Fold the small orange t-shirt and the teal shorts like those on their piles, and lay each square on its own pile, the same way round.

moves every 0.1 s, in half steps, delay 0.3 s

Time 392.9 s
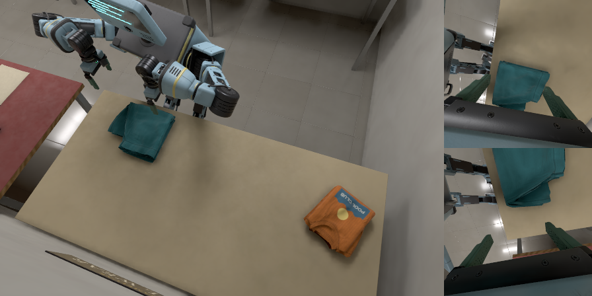C563 R348745463500600500470500405110e289706510 L420745428500600500470500405110e491707401

L504496508 B460500499
B450500499
B443500499
B440500499
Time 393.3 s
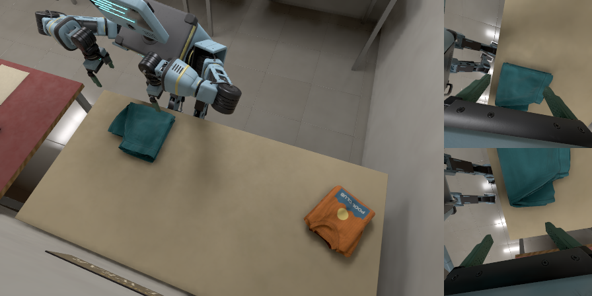C563 R352745469500600500470500405110e292706515 L424745433500600500470500405110e494707406

B441500499
B445500500
B452500500
B462500499
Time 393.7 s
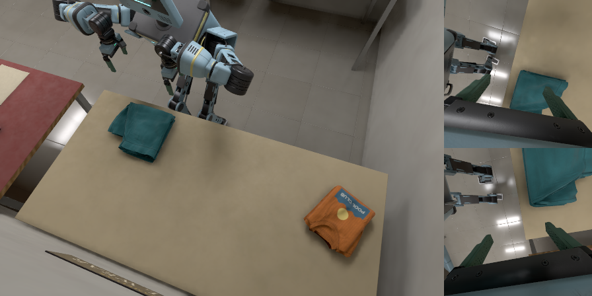C563 R363745489500600500470500405110e304706536 L435745453500600500470500405110e505707427

B475500499
B489500500
hold
hold
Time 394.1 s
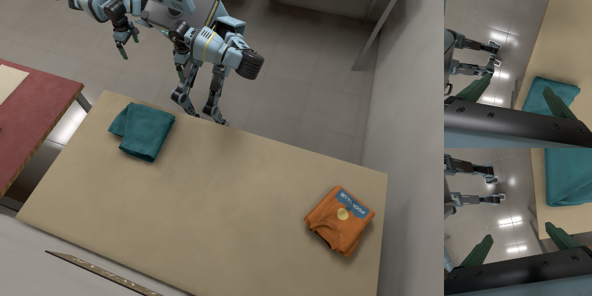C563 R375744510500600499470499405110e315706555 L447744474500600499469499405110e516707445

hold
hold
hold
hold
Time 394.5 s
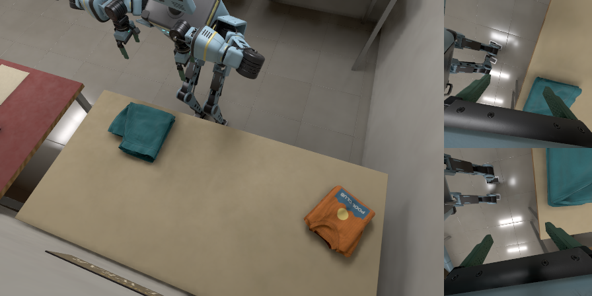C563 R375745510500600500470500405110e316706557 L447745474500600500469500405110e518707447

hold
hold
hold
hold
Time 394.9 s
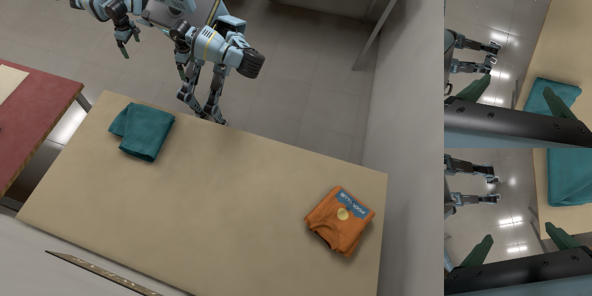C563 R375745510500600500470500405110e316706557 L447745474500600500469500405110e518707447

hold
hold
hold
hold
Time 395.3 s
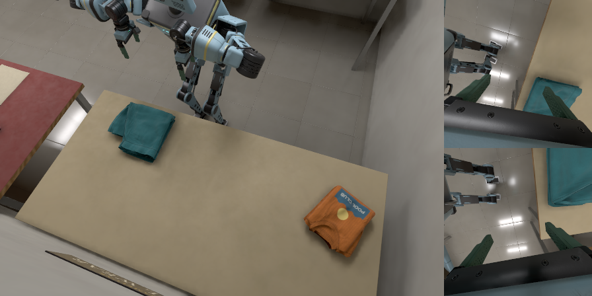C563 R375745510500600500470500405110e316706557 L447745474500600500469500405110e518707448

hold
hold
hold
hold
